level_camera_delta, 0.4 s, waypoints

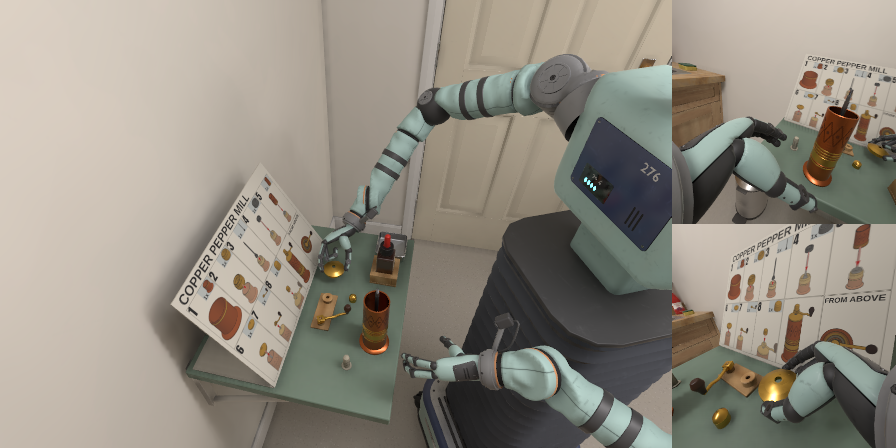R -28 796 647, 2 58 -81, -100 0 -3, 30, tips 12 13 104, 12 73 106, 5 38 53. L 150 724 379, -38 57 73, 89 0 46, 76, tips 12 5 105, 20 -83 105, 5 -84 105. Base. Camera 1686, -2 70 71, 100 3 0

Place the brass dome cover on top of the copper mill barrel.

R508346485500500499485t501512498i501488500m500500500 L500500500500500500501t501500500i500500500m500499500 B500500500
